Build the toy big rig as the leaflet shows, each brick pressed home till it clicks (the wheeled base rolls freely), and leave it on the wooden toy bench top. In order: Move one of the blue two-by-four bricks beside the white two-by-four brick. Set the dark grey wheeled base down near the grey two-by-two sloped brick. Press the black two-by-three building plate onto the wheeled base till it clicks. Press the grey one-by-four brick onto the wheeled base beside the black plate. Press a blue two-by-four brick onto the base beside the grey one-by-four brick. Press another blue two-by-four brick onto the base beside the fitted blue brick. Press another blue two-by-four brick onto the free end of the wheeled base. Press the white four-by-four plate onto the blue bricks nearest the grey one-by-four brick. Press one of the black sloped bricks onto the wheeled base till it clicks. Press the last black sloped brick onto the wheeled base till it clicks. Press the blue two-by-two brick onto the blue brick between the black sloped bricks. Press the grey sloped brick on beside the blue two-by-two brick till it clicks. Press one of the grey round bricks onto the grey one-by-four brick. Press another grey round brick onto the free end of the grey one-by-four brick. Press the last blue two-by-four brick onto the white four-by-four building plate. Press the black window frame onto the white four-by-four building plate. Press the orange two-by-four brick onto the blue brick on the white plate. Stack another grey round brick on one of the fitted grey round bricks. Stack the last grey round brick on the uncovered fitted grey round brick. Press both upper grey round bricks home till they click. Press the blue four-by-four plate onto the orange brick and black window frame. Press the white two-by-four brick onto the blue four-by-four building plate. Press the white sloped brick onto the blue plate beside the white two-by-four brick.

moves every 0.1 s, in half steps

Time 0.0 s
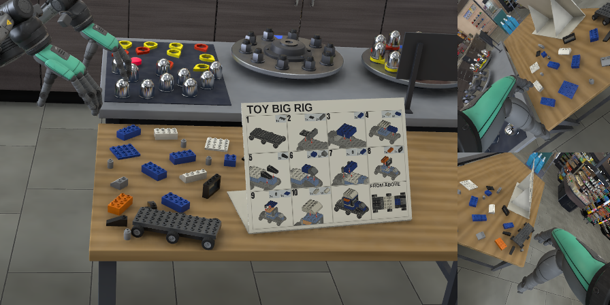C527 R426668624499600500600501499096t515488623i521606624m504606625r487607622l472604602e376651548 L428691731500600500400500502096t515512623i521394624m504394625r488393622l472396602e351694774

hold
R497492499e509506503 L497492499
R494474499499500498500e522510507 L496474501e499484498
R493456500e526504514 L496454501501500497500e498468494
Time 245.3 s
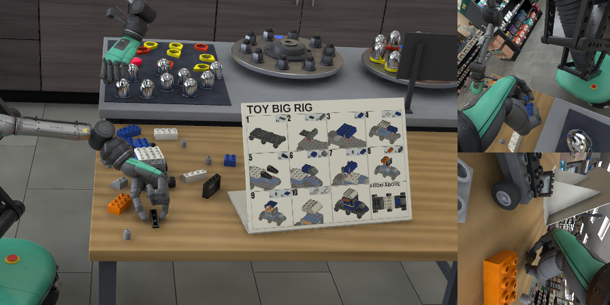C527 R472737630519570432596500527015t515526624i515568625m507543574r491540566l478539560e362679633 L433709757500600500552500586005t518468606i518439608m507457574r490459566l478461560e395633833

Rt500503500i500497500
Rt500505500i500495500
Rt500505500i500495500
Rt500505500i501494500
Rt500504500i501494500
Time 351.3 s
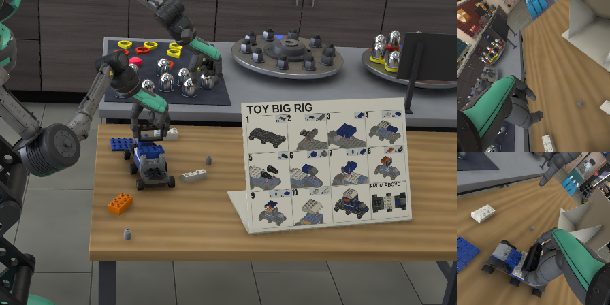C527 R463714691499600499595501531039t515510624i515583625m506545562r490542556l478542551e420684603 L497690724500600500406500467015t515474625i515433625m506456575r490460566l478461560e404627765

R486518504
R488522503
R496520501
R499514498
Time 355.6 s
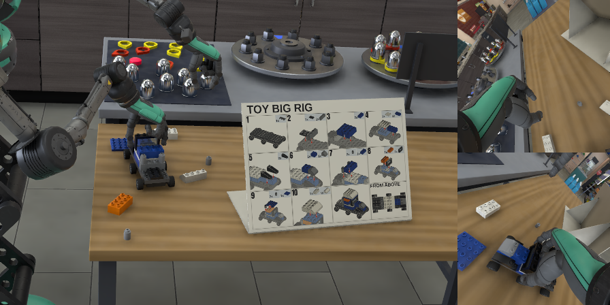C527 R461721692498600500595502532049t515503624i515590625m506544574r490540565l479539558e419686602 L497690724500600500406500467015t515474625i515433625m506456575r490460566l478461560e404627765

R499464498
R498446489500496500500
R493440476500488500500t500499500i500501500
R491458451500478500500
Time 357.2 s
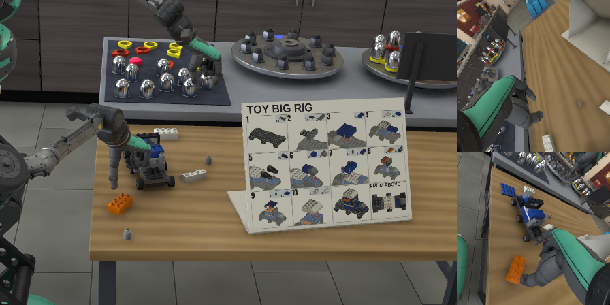C527 R453722644500600500544500590051t515502624i515591625m506544574r490540566l479539559e407669546 L496690724500600500406500467015t515474625i515433625m506456575r490460566l478461560e404627765

R496528476500484500500
R498516489500492500500
hold
hold
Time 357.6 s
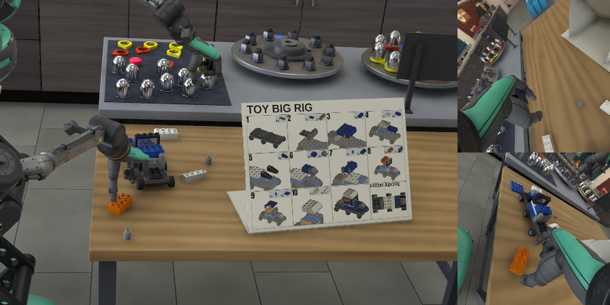C527 R453725640500600500537500593051t515502624i515591625m506544574r490540566l479539559e406668544 L497690724500600500406500467015t515474625i515433625m506456575r490460566l478461560e404627765

hold
R492510503
R485522503498498501500
R487534502
R496538501
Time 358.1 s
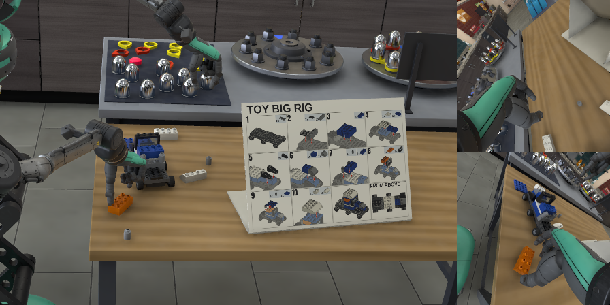C527 R451729641500600500536501593051t515502624i515591625m506544574r490540566l479539559e405669544 L496690724500600500406500467015t515474625i515433625m506456575r490460566l478461560e404627765

R497534499
R497524499
R500512500
hold
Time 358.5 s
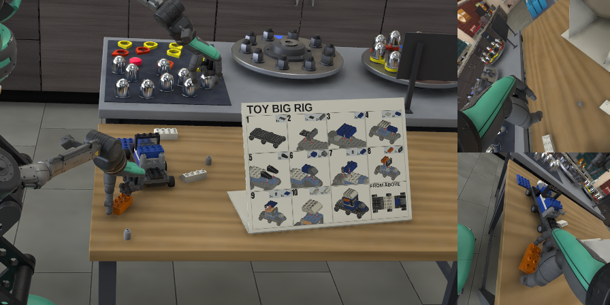C527 R450735641499600500536501593051t515502624i515591625m506544574r490540566l479539559e404671545 L497690724500600500406500467015t515474625i515433625m506456575r490460566l478461560e404627765

hold
Rt500502500i500497500
R500500500t500504500i500495500
Rt500504500i500495500
Rt500504500i500495500
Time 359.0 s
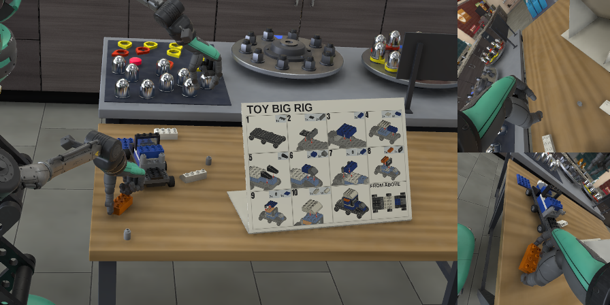C527 R450735641500600500536500593045t515505624i515587625m506544574r490540566l479539559e404671545 L497690724500600500406500467015t515474625i515433625m506456575r490460566l478461560e404627765

Rt500504500i500495500
Rt500504500i500495500
Rt500504500i500495500
Rt500504500i500495500
Rt501513499i501487499m500500497r500501498l500501498
Rt501522498i502478497r500500497l501500497
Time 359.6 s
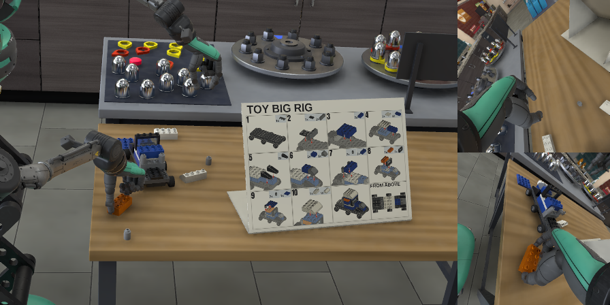C527 R450735641500600500536500593040t515508624i515582625m506544573r490541565l478539558e404671545 L497690724500600500406500467015t515474625i515433625m506456575r490460566l478461560e404627765

Rt501524498i502477497m500500497l501501497
Rt501525497i502475496m500500497r500500497l501501497
Rm500500497r500500497
Rm500500497l500500498
Rm500500497r500500497l500500498
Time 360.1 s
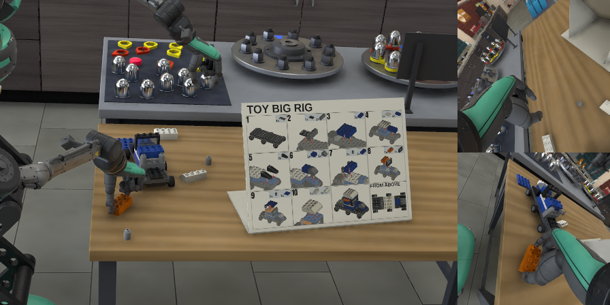C527 R450735641500600500536500593039t515509624i514582625m506544569r490540561l479540555e404671545 L497690724500600500406500467015t515474625i515433625m506456575r490460566l478461560e404627765

R500496500500502500500
R501484502500506500500m500500497r500501497l500501498
R502470506500510500500
R504452517500520500500m500500497l500501498
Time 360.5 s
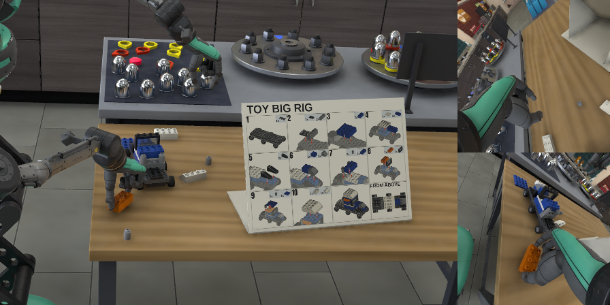C527 R451732641500600500540500592039t515509625i514582625m506544565r490541558l479541552e404671545 L497690724500600500406500467015t515474625i515433625m506456575r490460566l478461560e404627765

R506440527500528500500m500501498r499501498
R512434540499534498500
R517436551499536498500
R521444560500538500500m500501499r500502499l500501500
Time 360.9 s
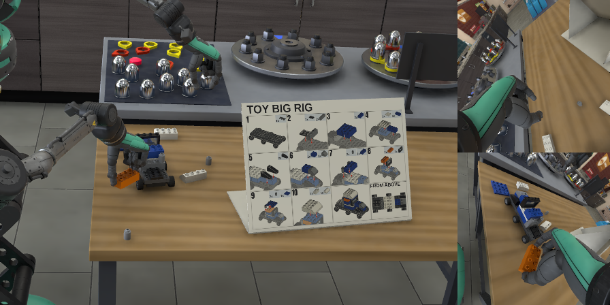C527 R453719649500600499560500580039t515509625i514582625m506545563r490542556l478541551e407675551 L496690723500600500406500467015t515474625i515433625m506456575r490460566l478461560e404627765

R520454566500538500500
R523462571502536499500e539534587
R524470575501536497500e539528594
R525480577499536498500
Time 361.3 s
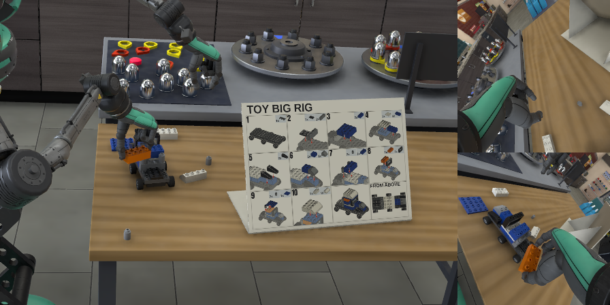C527 R458711663500600500579500561040t515509625i514582625m506545563r490543556l478542551e415683569 L496690724500600500406500467015t515474625i515433625m506456575r490460566l478461560e404627765

R523486578500536500500
R524494575502534499500
R521500568501532497500
R517504551499526498500
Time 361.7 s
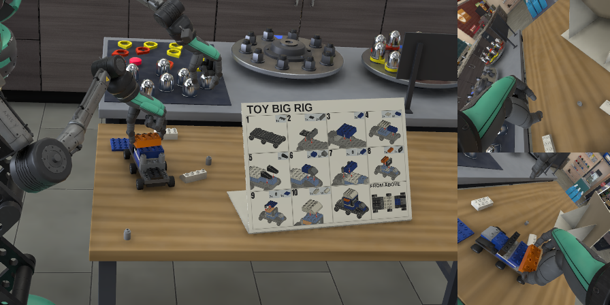C527 R463710679500600500592500540040t515509625i514582625m506545563r490543556l478542551e419686590 L497690724500600500406500467015t515474625i515433625m506456575r490460566l478461560e404627765

R511506534500516500500
R506504516502508499500
hold
R500500500
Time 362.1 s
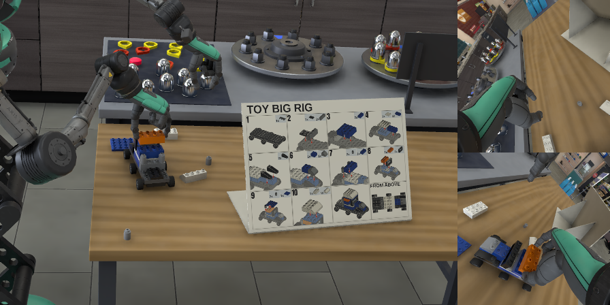C527 R465711684500600500595500532040t515509625i514582625m506545563r490543556l478542551e419686596 L497690724500600500406500467015t515474625i515433625m506456575r490460566l478461560e404627765

hold
hold
R500508500498498501500
R500516500499496503500
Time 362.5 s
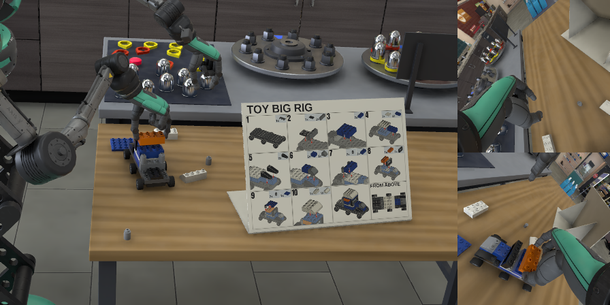C527 R465712684500600499594500533040t515509625i514582625m506545563r490543556l478542551e419686596 L496690724500600500406500467015t515474625i515433625m506456575r490460566l478461560e404627765

R500518500
R499514498
hold
hold
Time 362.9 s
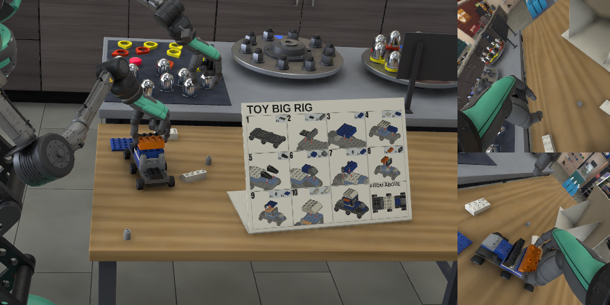C527 R465714684499600500594501534040t515509625i514582625m506545563r490543556l478542551e419686595 L496690724500600500406500467015t515474625i515433625m506456575r490460566l478461560e404627765

hold
R500500500
R501502502
hold
R500502500t500525497i503475496
R500504500
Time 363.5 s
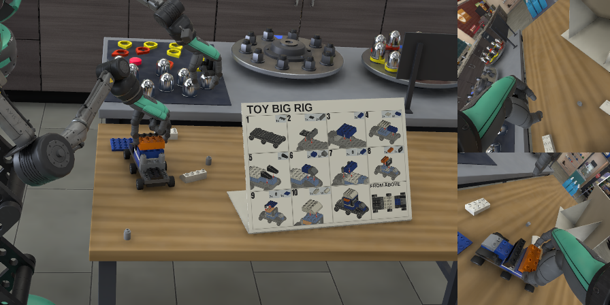C527 R465715684499600500594501534040t514509625i514582625m506545563r490543556l478542551e418686596 L497690724500600500406500467015t515474625i515433625m506456575r490460566l478461560e404627765

hold
R500502500
hold
hold
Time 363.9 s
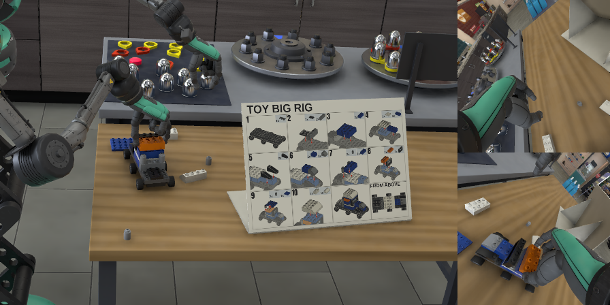C527 R465715684499600500594501534040t513509624i514582625m506545563r490543556l478542551e418686596 L496690724500600500406500467015t515474625i515433625m506456575r490460566l478461560e404627765

R499498498
R500494500
R500492500
hold
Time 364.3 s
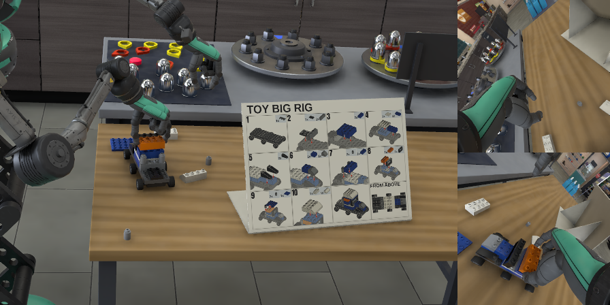C527 R465714684499600500594501534040t513509624i514582625m506545563r490543556l478542551e419686596 L497690724500600500406500467015t515474625i515433625m506456575r490460566l478461560e404627765

hold
hold
R499502498503504501500t502525497
R499502498504506502500
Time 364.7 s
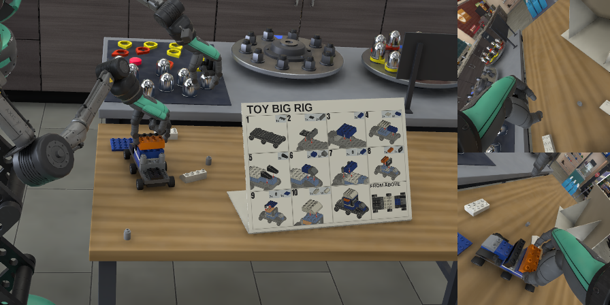C527 R465715684499600501595501532040t513509624i514582625m506545563r490543556l478542551e418687596 L497690724500600500406500467015t515474625i515433625m506456575r490460566l478461560e404627765

R499504498504506502500
hold
R500504500500500500500
R500504500
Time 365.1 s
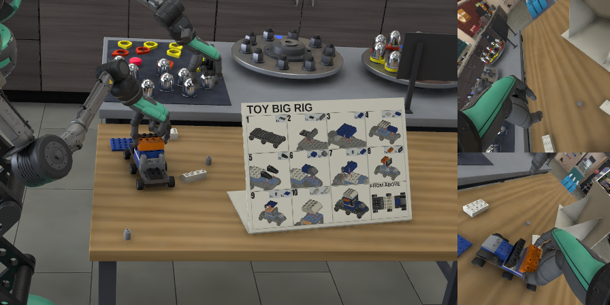C527 R465715684498600502595501531040t513509624i514582625m506545563r490543556l478542551e418687595 L496690724500600500406500467015t515474625i515433625m506456575r490460566l478461560e404627765

hold
R500502500
Rt503525497
hold
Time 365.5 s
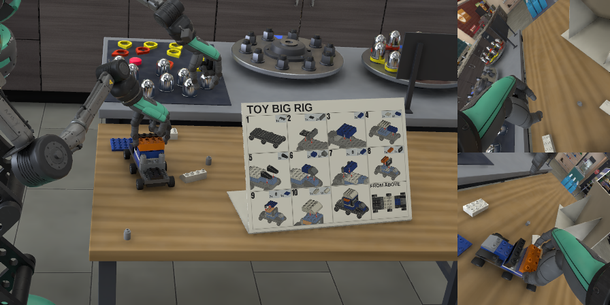C527 R465715684498600502595501531040t513509625i514582625m506545563r490543556l478542551e418687596 L496690724500600500406500467015t515474625i515433625m506456575r490460566l478461560e404627765

hold
hold
hold
R500506500t504529495i504471494
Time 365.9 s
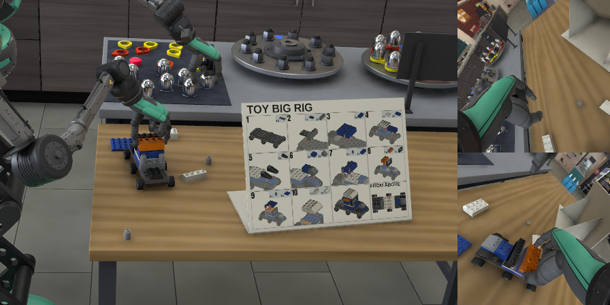C527 R465715684498600502595501531040t514509625i514581625m506545563r490543556l478542551e418687596 L496690724500600500406500467015t515474625i515433625m506456575r490460566l478461560e404627765

R500512500t505539491i505463490
R500516500498500501500t505540490i505462489
R499520498t504541490i504461489
R501524497498500504500
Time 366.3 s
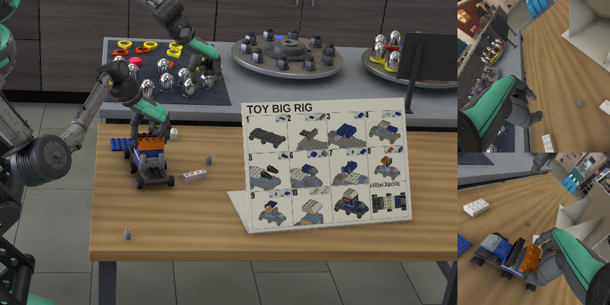C527 R465716684499600502595501531039t515510624i517581625m506545563r490543556l478542551e417687596 L496689723500600500406500467015t515474625i515433625m506456575r490460566l478461560e404627765

R501528497499500506500
R501532497497500507500t503540490e501500497
R501534497
R502532496496500505500
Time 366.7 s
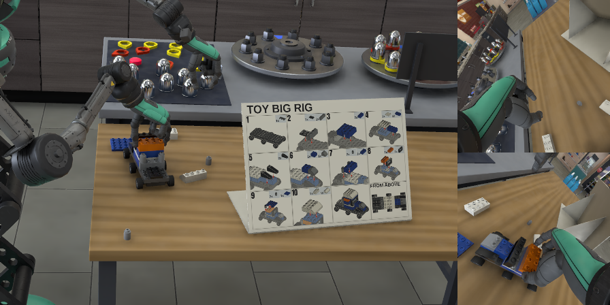C527 R465717684496600502595503531039t515509624i516581625m506545563r490543556l478542551e418687596 L496689723500600500406500467015t515474625i515433625m506456575r490460566l478461560e404627765

hold
L504502502500500500500
R499528496
R499526496
R499520496
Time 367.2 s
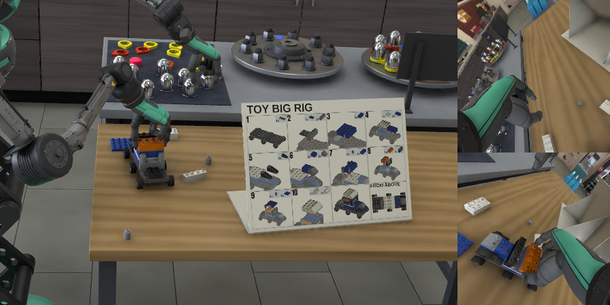C527 R465717684496600502595504531039t515509624i516580625m506545563r490543556l478542551e418687596 L496690724500600500406500467015t515474625i515433625m506456575r490460566l478461560e404627765

R501514494
R502508496 L503500501
R501504497t502532495i502470494
R499504498t500511499i500490499
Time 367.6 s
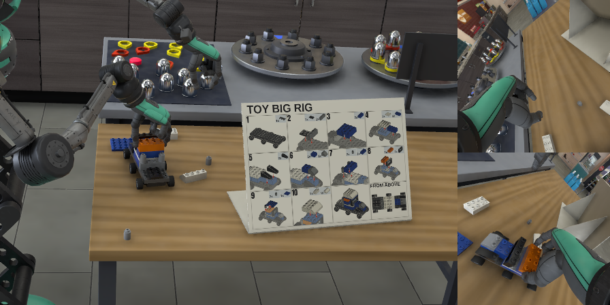C527 R465717684495600501595504531040t515508624i516581625m506545563r490543556l478542551e418687596 L496690724500600500406500467015t515474625i515433625m506456575r490460566l478461560e404627765

R499504498t500499500i500501500
Ri500501500
Rt501498500i501501500
Rt500498500i500501500
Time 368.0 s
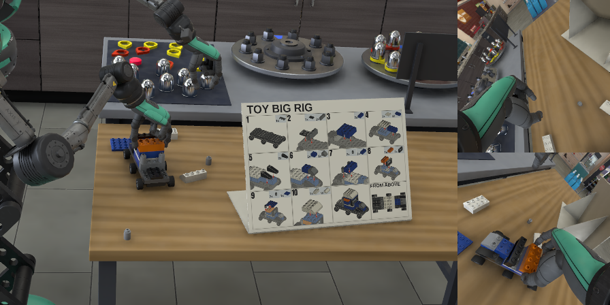C527 R465717684495600501595505531044t515506624i516583625m506545563r490543556l478542551e418687596 L496690724500600500406500467015t515474625i515433625m506456575r490460566l478461560e404627765

R500500500t500495500i500505500m500499502r500499501l500499501
Rt500495500i500509500m500499505r500499502l500500503
Rt500497500i499507500m500500506r500498506l500499504
Rt500500501i499503500m500500506r500499504l501498506
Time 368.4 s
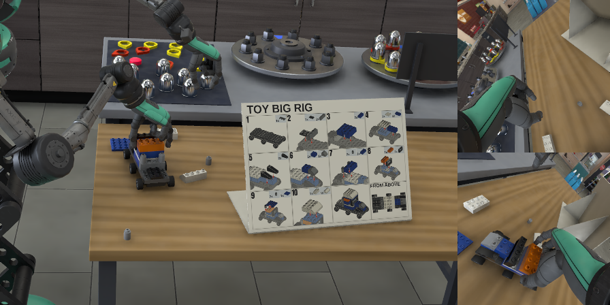C527 R465718684494600500595505531052t515501624i516591625m506545568r490542559l478541554e418687596 L496690724500600500406500467015t515474625i515433625m506456575r490460566l478461560e404627765

Rt500501500m500500506r500498507
Rm500499505r500499505l500499502
Rt500501500i500499500r500499504l500500502
Rm500499502r500500502
hold
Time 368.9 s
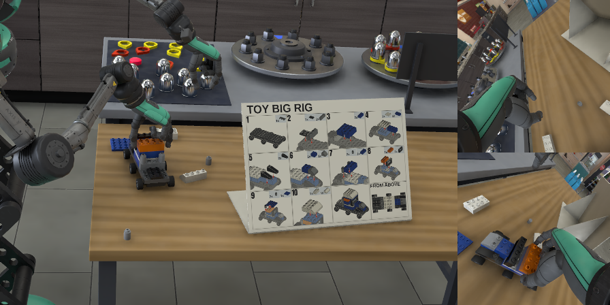C527 R465717684494600501595505531049t515503624i515590625m506543574r490540566l478540559e418687596 L496690724500600500406500467015t515474625i515433625m506456575r490460566l478461560e404627765

R500496500
R500480500
R500460500l501499501
R501432494
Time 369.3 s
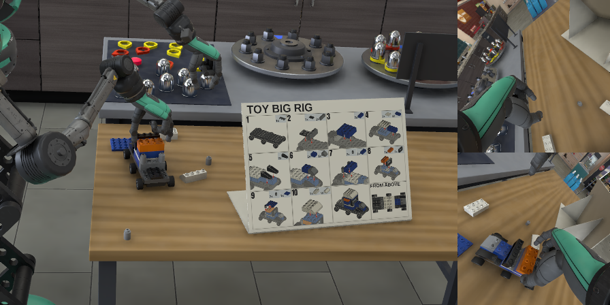C527 R465712684495600501595505531049t515503624i515590625m506543574r490540566l478539559e419686597 L496690724500600500406500467015t515474625i515433625m506456575r490460566l478461560e404627765

R505408489499500498500
R511394483501500497500e543460500
R516392477501500497500e563438482
R524394467e564430474
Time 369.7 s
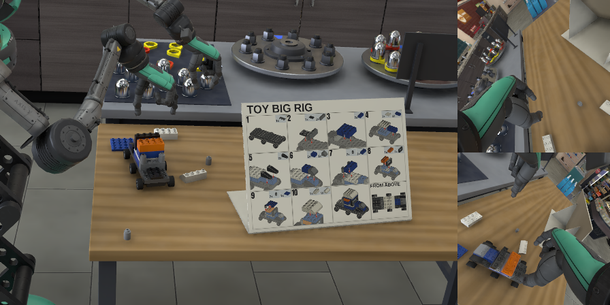C527 R468690680497600501595503531049t515503624i515590625m506543574r490540566l479539560e428678596 L496690724500600500406500467015t515474625i515433625m506456575r490460566l478461560e404627765

R529398457499500498500e548442478 L502500496
R538408446499500498500 L506502484500504500500
R544420437501500497500 L511508466500510500500
R550442428501500497500 L516534448500516500500
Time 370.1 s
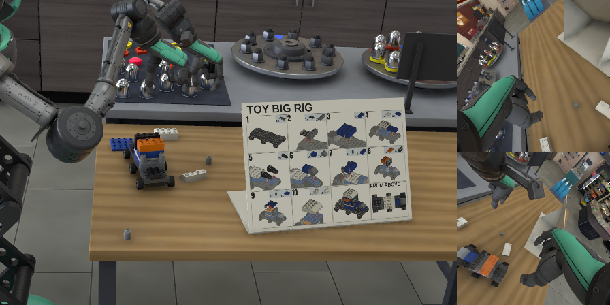C527 R476672668499600501595501531049t515503624i515590625m506543574r490540566l479539560e435668590 L498691719500600500404500472015t515474625i515433625m506456575r490460566l478461560e406628763

R553464424 L520560436500520500500e537520466
R545486438499500498500 L519584439502524499500e536530464
R531500460 L518594447501526497500e530538466
R514506481 L510602462499526498500e523544470
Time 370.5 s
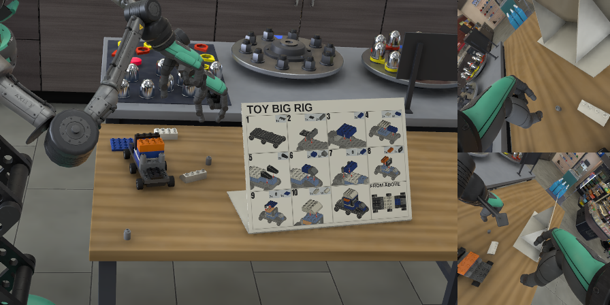C527 R485670657499600500595500531049t515503624i515590625m506543574r490540566l479539560e435666582 L502709707500600500401500489015t515474625i515433625m506456575r490460566l478461560e413634756

R504500495 L507596474499524498500
L503576483499518498500
L502552492500512500500
L501526497
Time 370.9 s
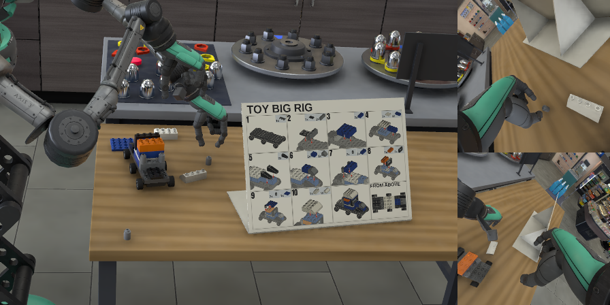C527 R485670656500600500595500531049t515503624i515590625m506543574r490540566l479539560e435666581 L503723704500600500400500500015t515474625i515433625m506456575r490460566l478461560e416641752

hold
L500498500499500498500
hold
L500502500
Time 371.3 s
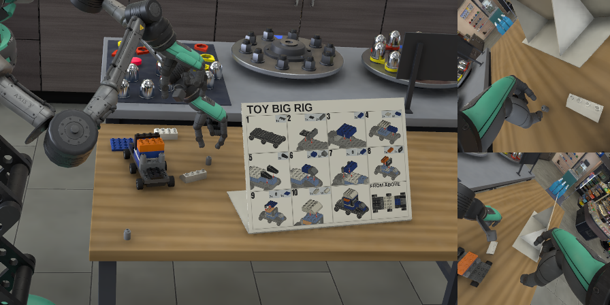C527 R485670656500600500595500531049t515503624i515590625m506543574r490540566l479539560e435666581 L503723704500600500400500500015t515474625i515433625m506456575r490460566l478461560e416642751

L500512500
L499524503
L499536503
L501540502
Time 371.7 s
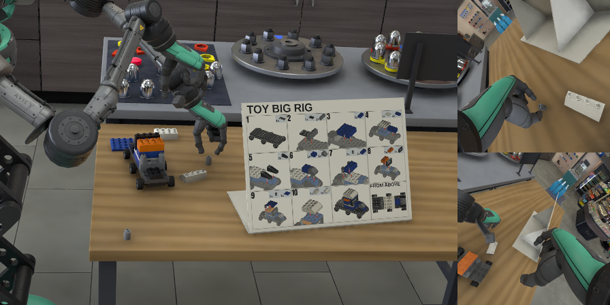C527 R485670656500600500595500531049t515503624i515590625m506543574r490540566l479539560e435666581 L503729704500600500400500500015t515474625i515433625m506456575r490460566l478461560e416644750

L500534500
L500522500
L499512498
hold
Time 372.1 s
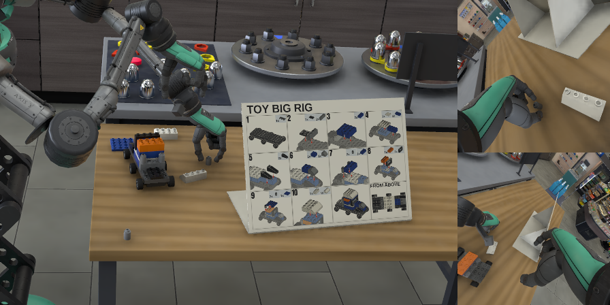C527 R485670656500600500595500531049t515503624i515590625m506543574r490540566l479539560e435666581 L504734704500600500400500500015t515474625i515433625m506456575r490460566l478461560e417647749

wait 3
L499498503t500496500i500501500
Lt500494500i500503501e503492501
Lt500494500
Lt500495500i500504500
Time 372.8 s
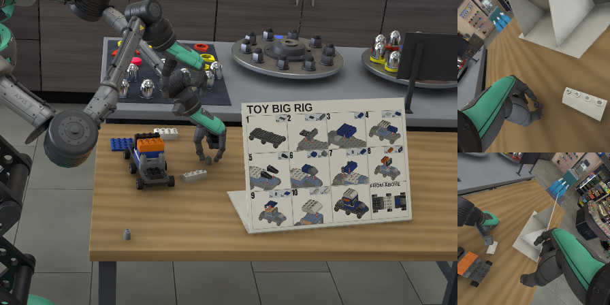C527 R485670656500600500595500531049t515503624i515590625m506543574r490540566l479539560e435666581 L504733705501600500400501500009t515469625i515435626m506456575r490460566l478461560e417646749

Lt500495500i500507500
Lt500495500i500507500
Lt500495500i500506500
Lt501496498i501504498m500500499r500500499l501500499
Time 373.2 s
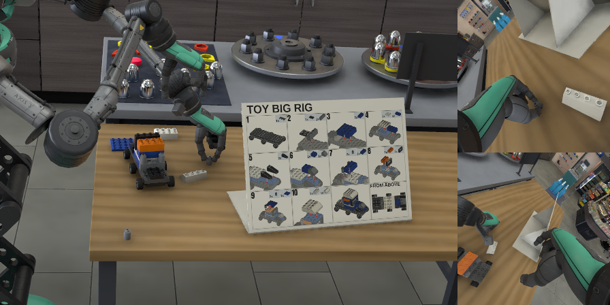C527 R485670656500600500595500531049t515503624i515590625m506543574r490540566l479539560e435666581 L504733705501600500400501500004t515466625i515439627m506456575r490460566l478461560e417646749

Lt501492497i502508497m500500497r500500497l501500497
Li502509497
Lt500491497i501509497m500500497r500500497
Lm500500497r500500497l501500497
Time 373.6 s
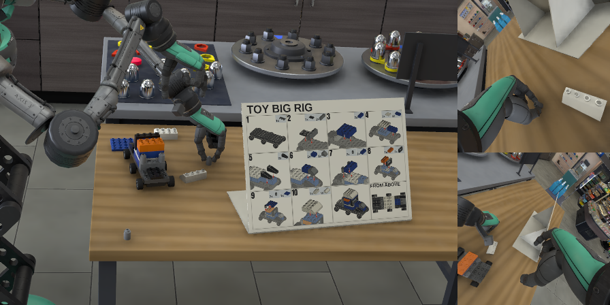C527 R485670656500600500595500531049t515503624i515590625m506543574r490540566l479539560e435666581 L504733705500600500400500500003t515465624i516440626m506456572r490460563l479461557e417646749

Lm500500497
Lt501491498m500500497r500500497
Lm500500497r500499497l500500498
R500498500 L499496498
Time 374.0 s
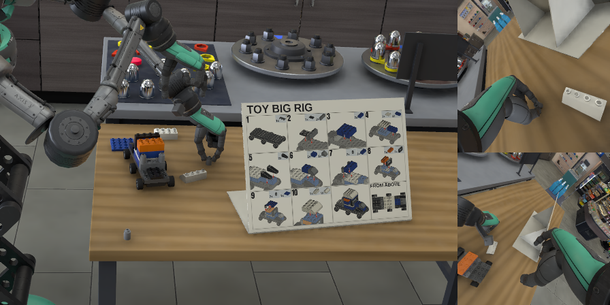C527 R485670656500600500595500531049t515503624i515590625m506543574r490540566l479539560e435666581 L504733705500600500400500500003t515465624i516440625m506456568r490460560l479461555e417646749

R500484500 L496482498m500500497r500499498l500499498
R498466501 L491462494500498500500
R498446501 L478438486500494500500m500500497r500499498
R498436501 L463420477500492500500
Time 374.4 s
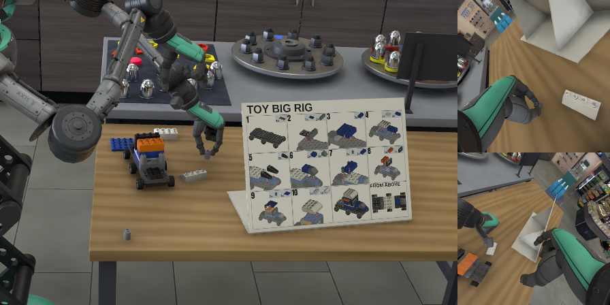C527 R485664657500600500595500531049t515503624i515590625m506543574r490540566l479539560e437663583 L501726703501600500400501498003t515465625i516440625m506456565r490459558l479460553e416643752

R497442499 L446416466500492500500r500499499l500499499e484460530
R497460499499500498500 L435424457500490500500e488464522
R498478501 L423438450501490502500r500498499e489474517
R500492500 L416450446501490502500e494484509
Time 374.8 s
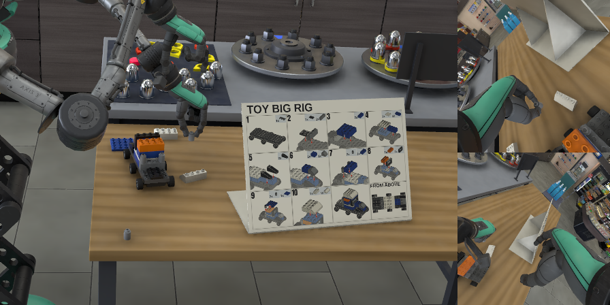C527 R485655657500600500595500531049t515503624i515590625m506543574r490540566l479539560e440659586 L488711695501600500400501492003t515465625i516440625m506456564r490458557l478459552e412636757

L409462440501490502500e499490503
L408474439500490500500e507498493
L411486439499492503500e515502483
L417496445499492503500
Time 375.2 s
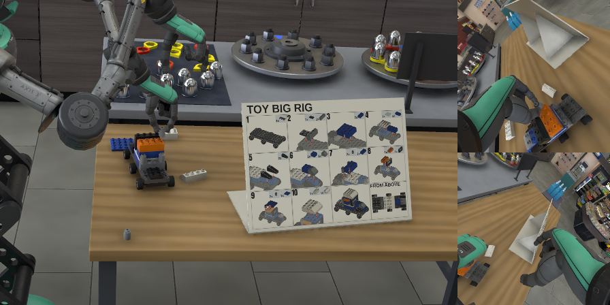C527 R485655657500600500595500531049t515503624i515590625m506543574r490540566l479539560e440658586 L470705683501600500401501485003t515465625i516440625m506456564r490457556l478459552e413636756

L435504457501494502500
L456506470500496500500
L478504486
L492502496
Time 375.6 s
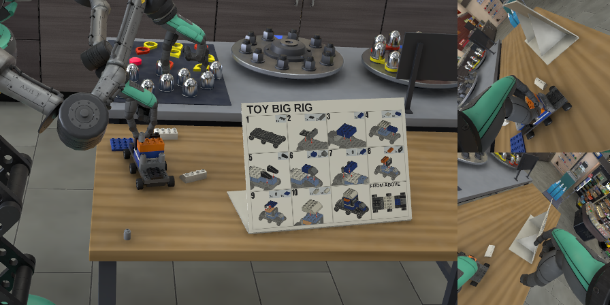C527 R485655657500600500595500531049t515503624i515590625m506543574r490540566l479539560e440658586 L460706676501600500402501482003t515465625i516440625m506456564r490457556l478459552e416638752

hold
hold
L506508498501500502500
L512518499
